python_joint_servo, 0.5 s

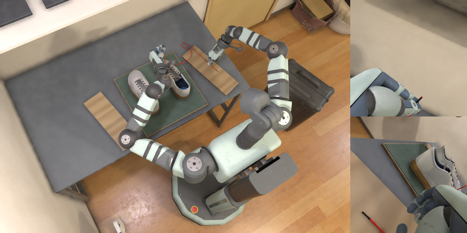R joints 113 36 35 70 22 -61 -129, 536 -247 824, 0 1 -100, -16 99 1, 12, tips 14 22 90, 14 57 92, 6 36 63, -8 34 56. L joints 79 38 119 109 41 47 1, 619 33 1070, 49 -82 -27, -86 -51 -1, 0, tips 11 -35 106, 14 -45 106, 5 -37 54, -8 -36 48. Torso joints 639. Base. Camera -35 455 2260, 26 -23 -94, -52 -85 6
right.servo_j([1.968, 0.622, 0.604, 1.220, 0.385, -1.072, -2.253])
right.gripper.move(0.012)
right.move_thumb(0.014, 0.022, 0.090)
right.move_index(0.014, 0.057, 0.092)
right.move_middle(0.006, 0.036, 0.063)
right.move_ring(-0.008, 0.034, 0.056)
left.servo_j([1.384, 0.661, 2.079, 1.895, 0.709, 0.814, 0.025])
left.gripper.move(0.000)
left.move_thumb(0.011, -0.035, 0.106)
left.move_index(0.014, -0.045, 0.106)
left.move_middle(0.005, -0.037, 0.054)
left.move_ring(-0.008, -0.036, 0.048)
torso.move(0.639)
base.move(0.000, 0.000, 0.000)

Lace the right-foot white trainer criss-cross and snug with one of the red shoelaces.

right.servo_j([1.978, 0.620, 0.567, 1.233, 0.382, -1.072, -2.287])
right.move_ring(-0.008, 0.034, 0.055)
left.servo_j([1.460, 0.631, 2.142, 1.856, 0.865, 0.779, 0.110])
left.move_thumb(0.013, -0.047, 0.102)
left.move_index(0.015, -0.034, 0.103)
left.move_middle(0.005, -0.038, 0.054)
